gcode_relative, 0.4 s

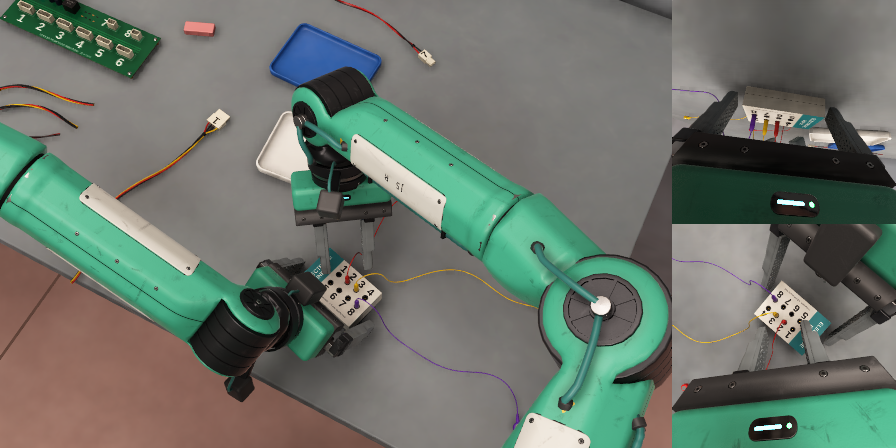R 562 -48 57, -46 -20 -87, -42 91 1, 40. L 521 -38 20, 56 -26 -79, 43 90 0, 110. Camera 219 -176 956, 39 16 -91, 32 -95 -3

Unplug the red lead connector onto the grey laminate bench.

T1 G91 G1 X-5.9 Y-2.3 Z-10.8 A-0.5 B-0.1 C0.0 S40.2
T2 G91 G1 X-0.2 Y0.5 Z-0.1 A0.0 B0.0 C0.0 S79.6
